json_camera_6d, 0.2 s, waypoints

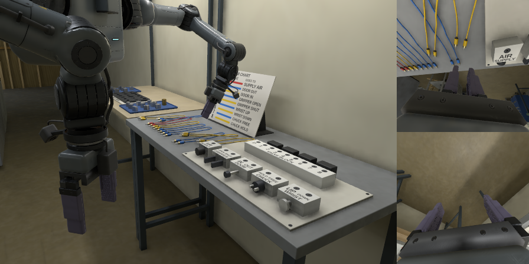R -188 139 544, -1 95 30, 23 -29 93, 94. L 29 -76 1298, -45 87 23, 9 30 -95, 23. Base. Camera 456, 1 -95 -30
{"right": {"position": [-0.188, 0.139, 0.544], "rotation": [-0.973, -0.079, 0.215, 0.229, -0.290, 0.929], "gripper": 0.094}, "left": {"position": [0.029, -0.076, 1.298], "rotation": [0.890, 0.403, 0.214, 0.093, 0.299, -0.950], "gripper": 0.023}, "base": [0.000, 0.000, 0.000]}

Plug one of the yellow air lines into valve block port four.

{"right": {"position": [-0.188, 0.139, 0.543], "rotation": [-0.973, -0.079, 0.215, 0.229, -0.290, 0.929], "gripper": 0.094}, "left": {"position": [0.029, -0.044, 1.309], "rotation": [0.890, 0.402, 0.214, 0.093, 0.299, -0.950], "gripper": 0.023}, "base": [0.000, 0.000, -0.001]}
